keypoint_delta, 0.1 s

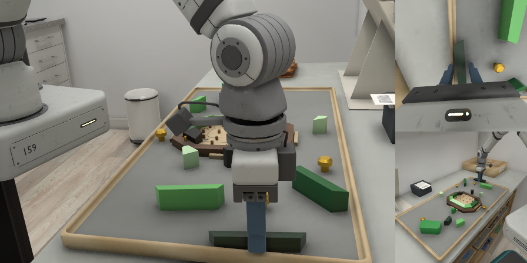R 53 302 438, 0 100 0, 13 0 99, 36. Camera 340, -2 35 93, 100 7 0

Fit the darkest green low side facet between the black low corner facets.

R500499500505500536495501465
